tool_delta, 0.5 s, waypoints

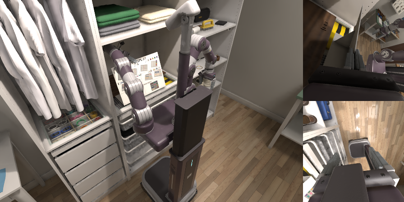R 409 801 1172, 0 100 0, 67 0 -74, 93. L -152 608 1243, 76 61 24, 57 -44 -70, 7. Base. Camera 959, -2 63 78, 100 4 0

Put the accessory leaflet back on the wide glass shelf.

R500500500500500500501 L491492511499500501493 B500500500
